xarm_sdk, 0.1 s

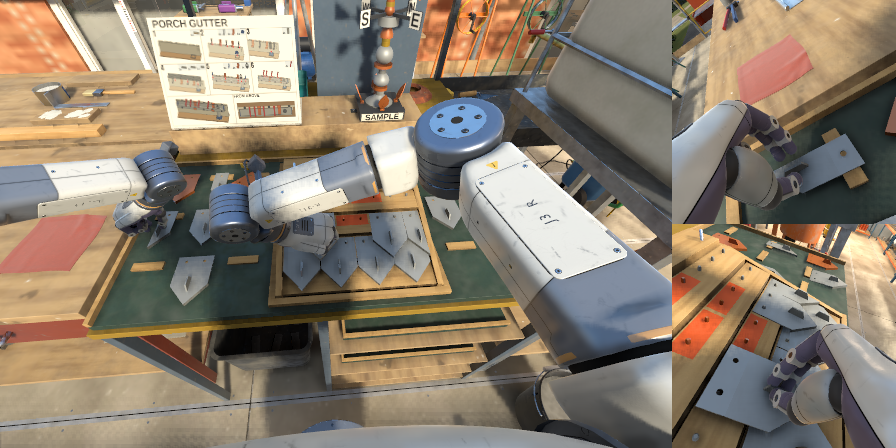R 494 1 92, 37 -9 -92, -7 -99 7, 0, tips 15 39 124, 24 52 126, 6 53 125, -10 43 56, -22 42 51. L 592 403 54, 15 7 -99, 0 -100 -7, 19, tips 15 -29 124, 23 -64 126, 6 -64 125, -10 -40 66, -21 -39 59. Base. Camera 128 -7 558, 65 -5 -76, -8 -100 0
right.set_servo_cartesian([493.6, 1.0, 91.8, 175.5, -22.0, -2.3])
right.set_gripper_position(0)
right.move_thumb(14.7, 39.2, 123.7)
right.move_index(23.8, 51.8, 125.5)
right.move_middle(6.1, 52.9, 124.8)
right.move_ring(-10.0, 43.3, 55.8)
right.move_little(-21.8, 41.7, 50.7)
left.set_servo_cartesian([592.0, 403.1, 54.1, -176.1, -8.8, -0.5])
left.set_gripper_position(172)
left.move_thumb(15.3, -29.5, 124.2)
left.move_index(23.4, -63.9, 125.7)
left.move_middle(6.4, -63.9, 125.4)
left.move_ring(-9.7, -40.1, 65.9)
left.move_little(-21.1, -38.6, 59.1)
base.move(0.0, 0.0, 0.0)

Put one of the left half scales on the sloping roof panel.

right.set_servo_cartesian([494.8, 1.1, 84.7, 175.8, -21.9, -2.8])
right.set_gripper_position(5)
right.move_thumb(16.9, 54.7, 117.9)
right.move_index(21.8, 44.1, 122.5)
right.move_middle(5.6, 46.7, 121.8)
right.move_ring(-10.3, 42.7, 56.0)
right.move_little(-21.4, 41.7, 50.7)
left.set_servo_cartesian([591.8, 403.1, 47.7, -176.2, -8.8, -0.5])
left.set_gripper_position(175)
left.move_thumb(15.1, -29.6, 125.0)
left.move_middle(6.5, -63.8, 125.4)
left.move_ring(-9.8, -40.4, 65.8)
left.move_little(-20.9, -38.9, 58.4)
base.move(0.0, -0.1, 0.0)
